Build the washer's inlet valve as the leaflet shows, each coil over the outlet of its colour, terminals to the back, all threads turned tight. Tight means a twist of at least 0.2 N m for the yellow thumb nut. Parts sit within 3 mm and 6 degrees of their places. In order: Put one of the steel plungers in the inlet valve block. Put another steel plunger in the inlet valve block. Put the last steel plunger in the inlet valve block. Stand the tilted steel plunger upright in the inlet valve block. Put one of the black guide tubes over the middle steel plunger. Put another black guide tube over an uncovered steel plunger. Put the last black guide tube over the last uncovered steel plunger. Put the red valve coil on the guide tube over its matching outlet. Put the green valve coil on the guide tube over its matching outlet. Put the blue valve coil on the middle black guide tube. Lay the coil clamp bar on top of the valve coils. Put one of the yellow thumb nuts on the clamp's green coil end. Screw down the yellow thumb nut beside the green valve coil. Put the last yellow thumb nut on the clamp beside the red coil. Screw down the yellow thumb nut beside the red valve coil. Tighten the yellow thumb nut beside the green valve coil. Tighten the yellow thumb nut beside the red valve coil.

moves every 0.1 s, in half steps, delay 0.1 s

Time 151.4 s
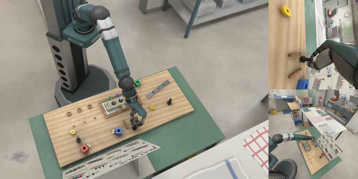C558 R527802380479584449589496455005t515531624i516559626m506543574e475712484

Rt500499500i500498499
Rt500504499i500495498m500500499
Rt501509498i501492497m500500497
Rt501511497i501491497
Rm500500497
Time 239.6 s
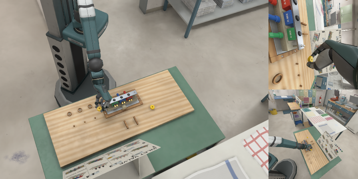C558 R482790401468583454579496439011t515529624i515564625m507545564e454689505

R547484557500488500500
R531500540500492500500
R516506519t500509497i501493498m500500499
R508502507t500505498i501496499
Rt500504499m500500501
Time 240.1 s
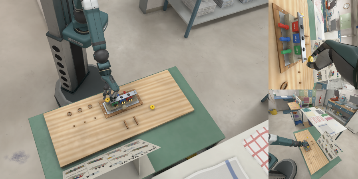C558 R489789410472583452583496444011t515528624i515564625m507545563e455686511

R502500500500500500500m500499503
Ri500496499
R500500500m500499503
R500504500500498502500
R500512500499494506500
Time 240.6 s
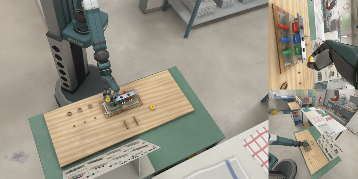C558 R489789410472583452583496444011t515528624i515564625m507544566e455686511

R500518500497492507500
R500518500499496504500
R500512500
hold
hold
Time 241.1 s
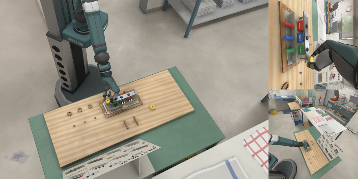C558 R489792410470582450585499447011t515528624i515564625m507544567e456687509

R497498497518522482500
R497496495535546466500t500504499i500497499
R496496493540556458500m500500501
R496498493535556462500t502503499
R494498493528556461500
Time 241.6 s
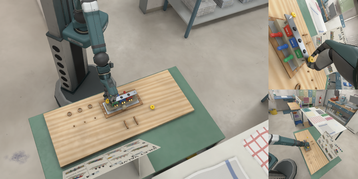C558 R489792410482597482560496420011t513528624i515565625m507543567e455688507

R493498495522556460500
R491498496518558459500
R491500498514554460500i500497500
R494500499507534474500t500501500i500499500
R498500500502514489500t499499500i500501500
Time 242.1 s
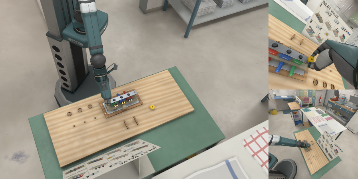C558 R489792410510599498517497402011t514528624i515566625m507543567e454688506

Rt499496500i500503500
Rt500496500
hold
Rt501498500i500502500m500500502
Ri500502500
R496500499500498502500m500500502
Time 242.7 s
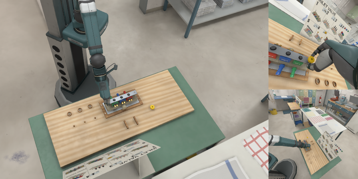C558 R489792410511599498516497401018t514524624i515570625m507543569e454688506

R481498496501488514500t501499501m500500502
R466498495503480522500t501504501i500495500m499500505
R472498496502484516500
Rt500502500i500498500
R498500500500498502500t501506499i501495499m500500499
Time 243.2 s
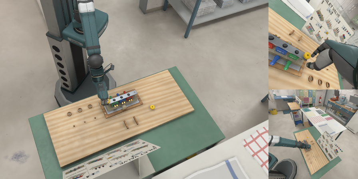C558 R483792409500600500526500404013t515527625i515566626m506543574e453689505

R502500500t500501500i500499500m500500501
R511500494500498500500t500504499i500495499m500500499
R522500489500496500500t500503499i500496499m500500497
R527500492500496500500t500499500i500501500m500500501
R525500501500496500500t500498501
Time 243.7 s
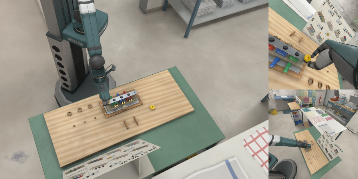C558 R487792407500600500529500404009t513529624i516562625m506543572e454690504

R523500503500496500500
R525500503500496500500t504502500
R526500496500496500500t505505499
R525500494t506507499
R519500502500498498500t505509499
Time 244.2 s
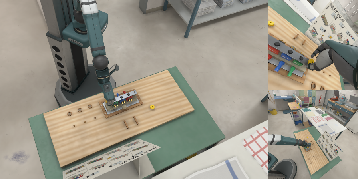C558 R492792408500600501532501405016t515523625i516565625m506543575e456690503

R509500512t503510498
R494500520t501508498
R482500522t498500500
R478500513500502500500t497497501
R478500503500504500500
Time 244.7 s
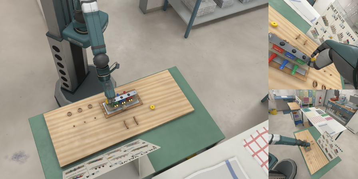C558 R491792412500600500532500405009t516531624i516566625m506543575e455689506

R477500497500504500500i499498500
R473500498500504500500
R470500503500506500500i499494499
R473502506i500492499
R479502498502504500500i501490498
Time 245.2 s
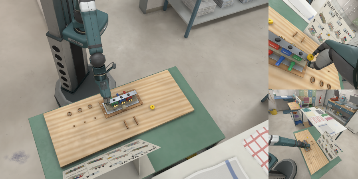C558 R485792411500600499528499404013t515529625i514571626m506543575e453688507

R489502488i501489498
R504500481i501490498
R518500478500498500500
R522500487500496500500i500500499
R522502499500496500500i500503500
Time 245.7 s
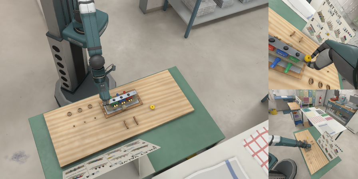C558 R487792408500600501528501404009t513527625i516560624m506543575e454690504

R523500503500496500500i499505501
R525500501500494500500t504502499
R526500496t505504499
R525500494498496498500t506507499
R519500502t505510498
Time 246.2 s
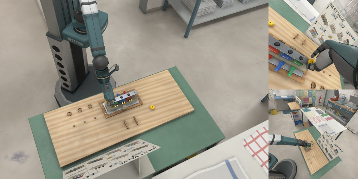C558 R492792408500600500532500405016t515522625i515564625m506543575e456690503

R511500512500498500500t503511498
R496500519t502509498
R482500522500502500500t499502500
R476498513t498497501
R478500503500504500500
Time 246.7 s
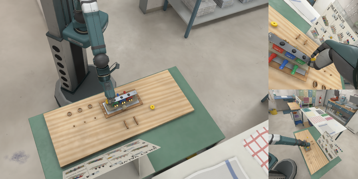C558 R491792412500600500532500405008t517532624i515565626m506543575e455689506

R477500497500504500500t498497501
R473500498500506500500
R470500503i500495499
R472502504502504500500i501492499
R479502497502504500500i501490499
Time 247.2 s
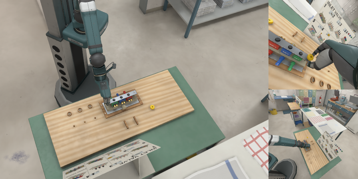C558 R485792411500600500528500404013t515529625i514571626m506543575e453688507

R484502485500504500500i501489498
R491500486500502500500
Ri500498499
R498500498i500503501
hold
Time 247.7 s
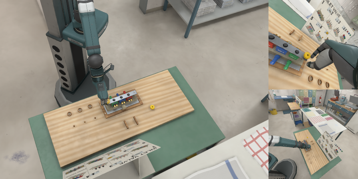C558 R483792409500600500526500404009t515529625i516562625m506543575e453689505

Ri499503501
hold
R507498496i500501500
R518498490500498500500
R524500489500496500500
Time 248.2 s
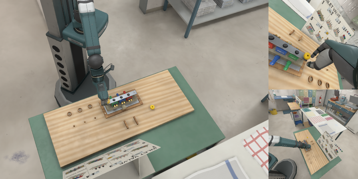C558 R485792408500600500527500404010t515529625i515564626m506543575e453689504

R524500497500496500500
R523500503500496500500
R525500503500496500500t503502500
R526500498500496500500t505503500
R525500494500496500500t506506499
